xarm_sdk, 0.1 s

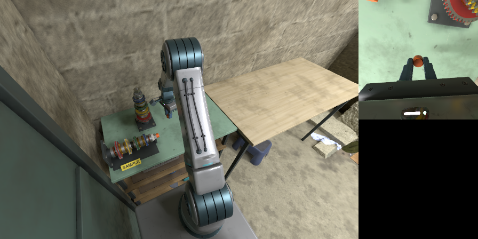R 579 -82 80, 2 0 -100, 97 22 2, 22. Camera -5 117 745, 60 -28 -75, -42 -91 0
arm.set_servo_cartesian([579.2, -82.1, 79.7, 179.1, 0.2, 102.9])
arm.set_gripper_position(174)

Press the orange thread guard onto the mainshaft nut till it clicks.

arm.set_servo_cartesian([587.9, -63.0, 126.4, 179.3, 0.1, 102.9])
arm.set_gripper_position(0)
